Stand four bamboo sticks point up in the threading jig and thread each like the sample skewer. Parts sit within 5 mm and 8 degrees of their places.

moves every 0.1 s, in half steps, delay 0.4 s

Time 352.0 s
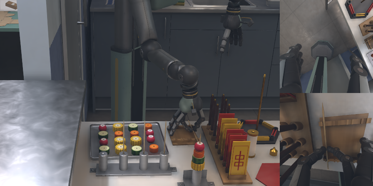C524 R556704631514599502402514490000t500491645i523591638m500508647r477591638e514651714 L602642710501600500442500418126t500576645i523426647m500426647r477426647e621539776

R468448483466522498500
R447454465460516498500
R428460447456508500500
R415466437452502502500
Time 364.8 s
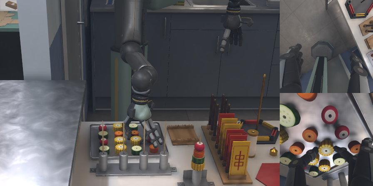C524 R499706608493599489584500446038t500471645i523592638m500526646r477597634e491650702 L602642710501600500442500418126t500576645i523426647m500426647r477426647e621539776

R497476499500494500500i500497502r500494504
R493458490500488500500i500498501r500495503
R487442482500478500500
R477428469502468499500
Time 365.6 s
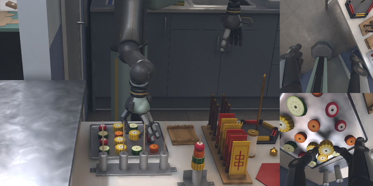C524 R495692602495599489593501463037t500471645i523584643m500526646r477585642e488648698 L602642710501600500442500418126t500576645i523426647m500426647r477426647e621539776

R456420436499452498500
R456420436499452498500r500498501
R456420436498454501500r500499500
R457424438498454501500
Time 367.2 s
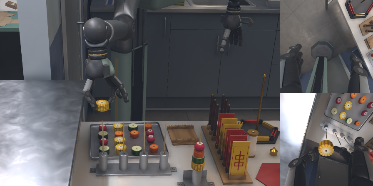C524 R471647564508599489583500555037t500471645i523584643m500526646r477578645e483610657 L602642710501600500442500418126t500576645i523426647m500426647r477426647e622539776

R500496504
hold
hold
hold
hold
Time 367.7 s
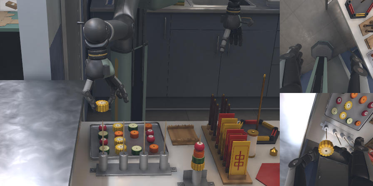C524 R471647563508599489583500555037t500471645i523584643m500526646r477578645e483609657 L602642710501600500442500418126t500576645i523426647m500426647r477426647e622539776

hold
R500512504500498500500
R502528504
R502536504
R502536504
R500530504
R500526504
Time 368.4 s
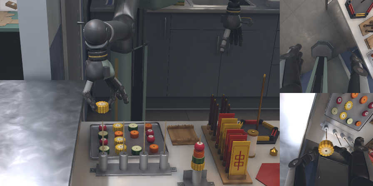C524 R471651563508599489583500556037t500471645i523584643m500526646r477578645e483610657 L602642710501600500442500418126t500576645i523426647m500426647r477426647e622539776

R500524504499500498500
R500526504
R501534506494500496500
R499542507488500492500
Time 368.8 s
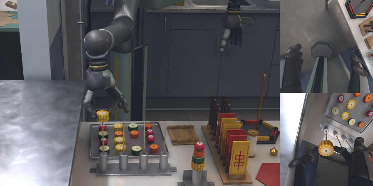C524 R471659563508599489583499556037t500471645i523584643m500526646r477578645e483612658 L602642710501600500442500418126t500576645i523426647m500426647r477426647e622539776

R497544508487504490500
R498544505485510491500
R499546507486514493500
R499544507486516493500e520534524
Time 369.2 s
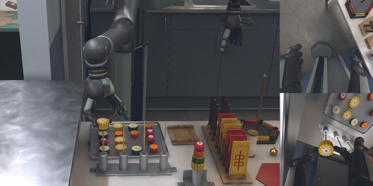C524 R471667564512598483583499556037t500471645i523584643m500526646r477578645e483617661 L602642710501600500442500418126t500576645i523426647m500426647r477426647e622539776

R498546505486516493500
R501548506486516493500
R500546504489510496500
R500544504495504498500
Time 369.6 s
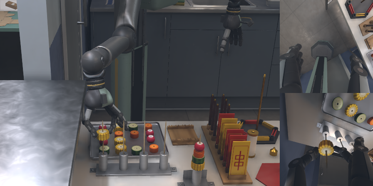C524 R471676564515595473588499548037t500471645i523584643m500526646r477578645e486625667 L602642710501600500442500418126t500576645i523426647m500426647r477426647e622539776

R498530505
R500514504
R500504504
hold
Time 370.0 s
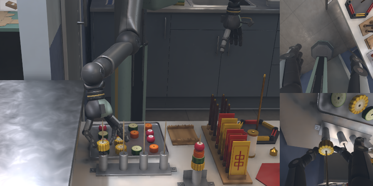C524 R471687564516592466591499541037t500471645i523584643m500526647r477578645e488629671 L602642710501600500442500418126t500576645i523426647m500426647r477426647e622539776

hold
hold
Rt500504499i500502499m500493498
Rt500499500i500501500m500499500
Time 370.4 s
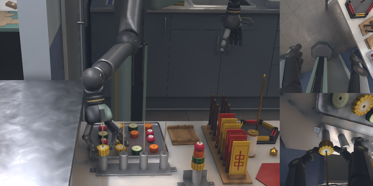C524 R471689564516592465591499541037t500471645i523584643m500526647r477578645e488630671 L602642710501600500442500418126t500576645i523426647m500426647r477426647e622539776

Rm500501500
Rt500499500
R499490503497500499500t500499500i500499500m500501500
R499480503i500501500m500501500r500502499
R499460503503498501500t500495500i500502499m500505500r500505498
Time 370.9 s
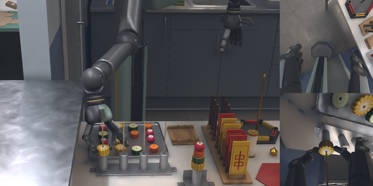C524 R471690564516592466591499541040t500470645i523584643m500527647r477578645e488630671 L602642710501600500442500418126t500576645i523426647m500426647r477426647e621539776

R500440500509494505500t500496500i500503498r500507497
R500432500514486507500t500498500i500510493m500503500r500512493
R502432499517482508500t500499500r500514492
R501432497517482510500i500511492r500513491
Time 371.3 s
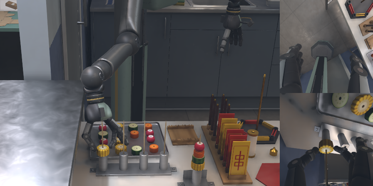C524 R471684564516593467591499542045t500467645i523586642m500530647r477581643e488630671 L602642710501600500442500418126t500576645i523426647m500426647r477426647e622539776

R500432500517484510500i500509492r500511492
R501432502516490511500i500507494r500504496
R501438502513496510500i500505496r500507494
R500460504509498505500r500504497
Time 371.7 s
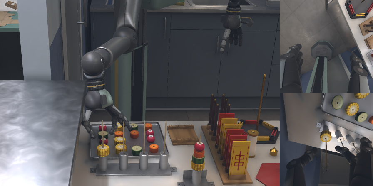C524 R471670564513597480585499553048t500466645i523596635m500532647r477597634e485621664 L602642710501600500442500418126t500576645i523426647m500426647r477426647e622539776

R498482510i500501499
R498492521
R501496532
R514508555497498497500i500503497
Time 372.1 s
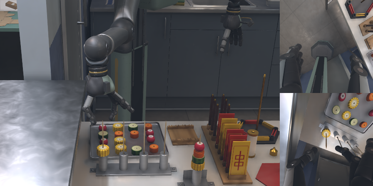C524 R471660564508599489583499556048t500466645i523603629m500532647r477602630e483613659 L602642710501600500442500418126t500576645i523426647m500426647r477426647e622539776

R526524574496496495500
R538542586497494497500
R547556586495494498500
R546574578496494495500i500503497
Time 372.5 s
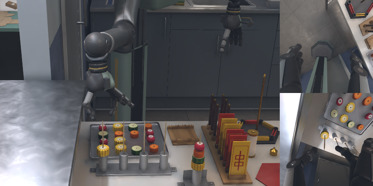C524 R472660570509599488582499557048t500466645i523600632m500532647r477602629e485621664 L602642710501600500442501418126t500576645i523426647m500426647r477426647e622539776

R537584562496494495500
R523590538497494497500
R512596523
R504578509499498498500
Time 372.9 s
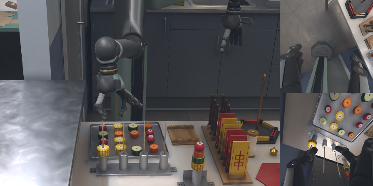C524 R482675589513598484580499561048t500466645i523601631m500532647r477602629e495639681 L602642710500600500442500418126t500576645i523426647m500426647r477426647e621539776

R501558506
R499530503
R499510503498500501500
R499500503
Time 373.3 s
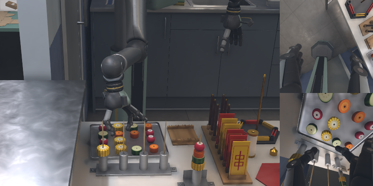C524 R485694593515598483578499563048t500466645i523601631m500532647r477602629e497644690 L602642710501600500442500418126t500576645i523426647m500426647r477426647e621539776

hold
hold
hold
R501496502
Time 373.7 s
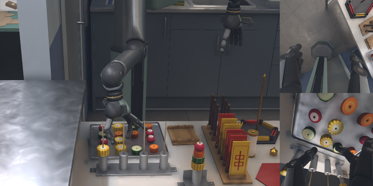C524 R485697593514597483578499563048t500466645i523601631m500532647r477602629e496645691 L602642710501600500442500418126t500576645i523426647m500426647r477426647e621539776

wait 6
R499508503
R499520503
R499528503e500500500
R501530502t500501500i500502498m500498500
R501526502t500505500m500495500
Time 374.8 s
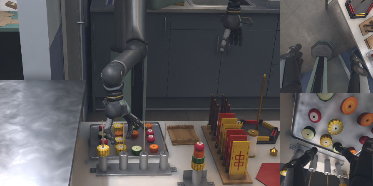C524 R485697593514597483578499563048t500466645i523601631m500532647r477602629e496645691 L602642710501600500442500418126t500576645i523426647m500426647r477426647e621539776

R499520503m500495500
R499510503t500505500m500495500
R499504503t500501500m500498500
Rt500502500i500502498m500495499r500499501
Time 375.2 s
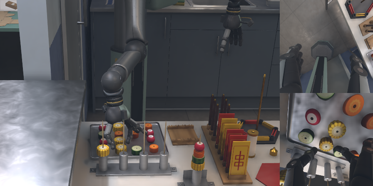C524 R485704593515597483578499563046t500467645i523600631m500530647r477602629e496645691 L602642710501600500442500418126t500576645i523426647m500426647r477426647e621539776

Rt500506499i500499500m500489497r500496504
Rt500508498i500496503m500486496r500494505
Ri500495504r500493505
Rt500509498i500496503m500487497r500492506
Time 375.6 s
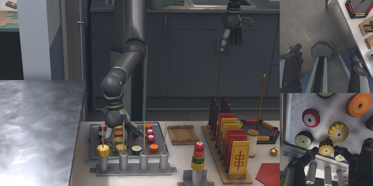C524 R485706593514597483578499563041t500470645i523600632m500528647r477602630e496645691 L602642710501600500442500418126t500576645i523426647m500426647r477426647e621539776

Ri500497502r500495503
R501492502r500498501
R501482502i500499500
R504470500500502500500
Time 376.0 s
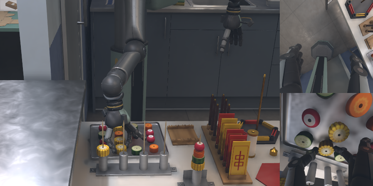C524 R485706593514597483578500563038t500470645i523592638m500526646r477591638e496645691 L602642710501600500442500418126t500576645i523426647m500426647r477426647e621539776

R512450497500508500500
R521428488500514500500
R533412481502520499500
R542402472503524501500
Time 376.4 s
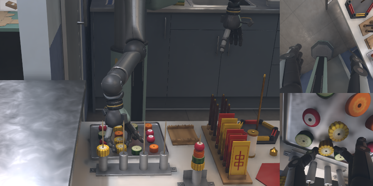C524 R485703593514597483578499562038t500470645i523585642m500526646r477585643e496645691 L602642710501600500442500418126t500576645i523426647m500426647r477426647e621539776

R551398468501528502500
R556396464500528500500
R559398465500528500500
R560396462500528500500
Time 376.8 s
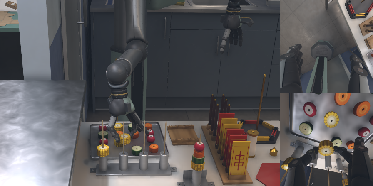C524 R492685588511598482586499550038t500470645i523584643m500526646r477585643e498643687 L602642710501600500442500418126t500576645i523426647m500426647r477426647e621539776

R560406462499528498500
R563416461499528498500
R565436460499526498500
R560456462499522498500
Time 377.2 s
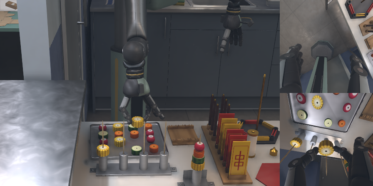C524 R503666581507598480594500533038t500470645i523584643m500526646r477585643e498635677 L602642710501600500442500418126t500576645i523426647m500426647r477426647e621539776

R547476472497516499500
R533488481497510499500
R518496492499506498500
R508496499
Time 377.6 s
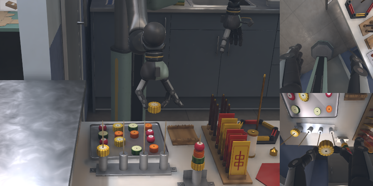C524 R518649570502598479599500511038t500470645i523584643m500526646r477585643e502623666 L602642710501600500442500418126t500576645i523426647m500426647r477426647e621539776

hold
hold
hold
hold
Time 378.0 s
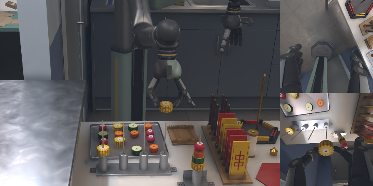C524 R523648567502598479600499505038t500470645i523584643m500526646r477585643e505619664 L602642710501600500442500418126t500576645i523426647m500426647r477426647e621538776

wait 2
R499510503498500501500
R499524503
R499532503
R499530503
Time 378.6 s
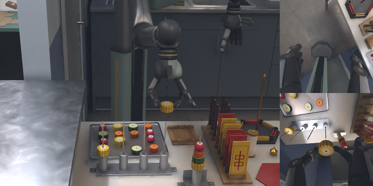C524 R524648567502598478600499505038t500470645i523584643m500526646r477585643e505620664 L602642710501600500442500418126t500576645i523426647m500426647r477426647e621538776

R499526503
R499522503498500501500
R499524503
R500528504497500499500
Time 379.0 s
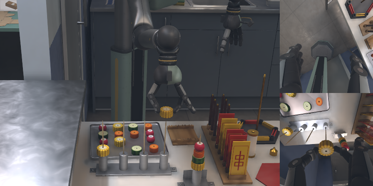C524 R523655566501598478600500505038t500470645i523584643m500526646r477585643e505622665 L602642710501600500442500418126t500576645i523426647m500426647r477426647e621539776

R498538505491500500500
R499552507482500499500
R499558507479500498500e503542540
R499558507479500498500
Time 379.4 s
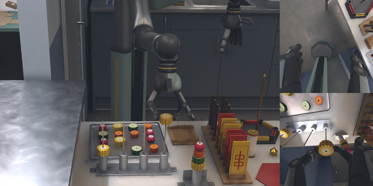C524 R523662566501597476600500505038t500470645i523584643m500526646r477585643e505623667 L602642710501600500442500418126t500576645i523426647m500426647r477426647e621538776

R498556505480500500500
R498560505480500500500
R500560504484500498500
R500554504489500500500
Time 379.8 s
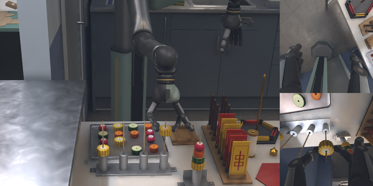C524 R523675567502593462600500505038t500470645i523584643m500526646r477585643e505633675 L602642710501600500442500418126t500576645i523426647m500426647r477426647e621538776

R500538504494500501500
R499518503
R499504503
hold
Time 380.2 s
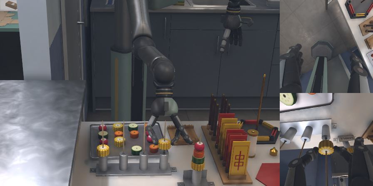C524 R523688567502589454600501505038t500471645i523584643m500526646r477585643e505638683 L602642710501600500442500418126t500576645i523426647m500426647r477426647e621538776

R499498503
hold
Rt500507499i500504498m500491498r500504498
Rt500502500i500501499m500497500r500501499
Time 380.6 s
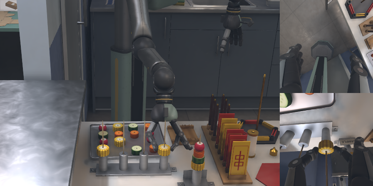C524 R523690567502588453600500505038t500471645i523584643m500526646r477585643e505639683 L602642710501600500442500418126t500576645i523426647m500426647r477426647e621538776

Rt500499500i500499500m500501500r500499500
Ri500499501
Rt500499500r500500501
R500498504t500499500m500501500r500502499
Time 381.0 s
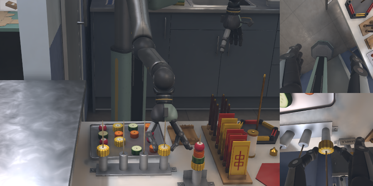C524 R523689567502588453600500505039t500470645i523585643m500527647r477585642e505639683 L602642710501600500442500418126t500576645i523426647m500426647r477426647e621539776

R502496510502502499500t500496500i500502499m500504500r500504498
R500492524504504498500t500495500i500503498m500505500
R493486538504506498500t500497500i500505497m500503500r500504497
R478488558505510498500t500499500i500510493r500509494
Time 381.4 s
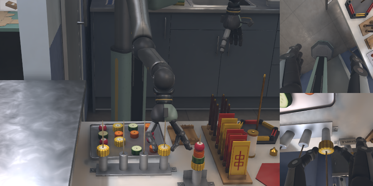C524 R523690567502588453600500505042t500469645i523585643m500528647r477585642e505639683 L602642710501600500442500418126t500576645i523426647m500426647r477426647e621539776

R462492572506516499500i500508494r500509493
R440502577508520499500i500511491r500510492
R422510576510522498500i500509493r500508494
R408518574513524499500
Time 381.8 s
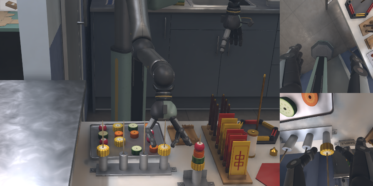C524 R521688575501590456600499500048t500466645i523589640m500532647r477590639e502643689 L602642710500600500442500418126t500576645i523426647m500426647r477426647e621538776

R405522571513526499500i500504496r500503497
R409522567511524500500i500502498
R415520564509524500500r500501499
R431514551507518501500
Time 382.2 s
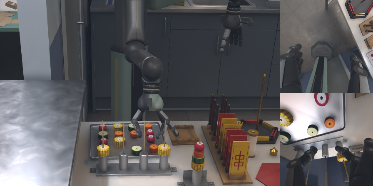C524 R505690591495593463599498483048t500466645i523601631m500532647r477601631e493649701 L602642710501600500442500418126t500576645i523426647m500426647r477426647e621539776

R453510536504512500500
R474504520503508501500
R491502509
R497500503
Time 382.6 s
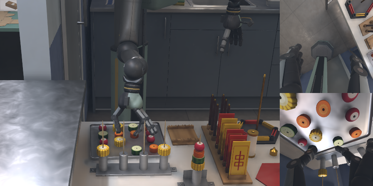C524 R487695604490595470595499467048t500466645i523602629m500532647r477602629e486652710 L602642710501600500442500418126t500576645i523426647m500426647r477426647e621539776

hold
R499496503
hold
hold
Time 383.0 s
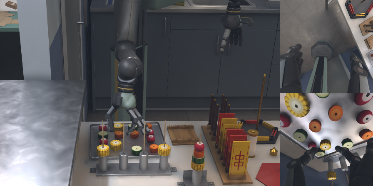C524 R484696607489595472593500464048t500466645i523602629m500532647r477602629e485653712 L602642710500600500442500418126t500576645i523426647m500426647r477426647e621539776

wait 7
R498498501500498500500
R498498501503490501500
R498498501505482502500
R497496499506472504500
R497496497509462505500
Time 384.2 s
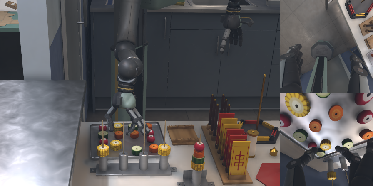C524 R483696607489595472594500465048t500466645i523602629m500532647r477602629e485653712 L602642710501600500442500418126t500576645i523426647m500426647r477426647e621539776

R496498495511456506500
R495498494509454505500
R496496495509452505500
R496496495509452505500
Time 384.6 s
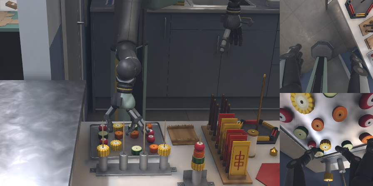C524 R483696606492596474598503481048t500466645i523602629m500532647r477602629e487652710 L602642710501600500442500418126t500576645i523426647m500426647r477426647e621539776

R496496495508452503500
R494498496509452500500
R496498495507452501500
R496496495507452501500
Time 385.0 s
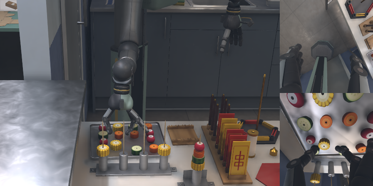C524 R482696604497598480597508521048t500466645i523602629m500532647r477602629e489651706 L602642710501600500442500418126t500576645i523426647m500426647r477426647e621539776

R494496496507452501500
R495496494504454500500
R496498495504454498500
R496498495504452498500
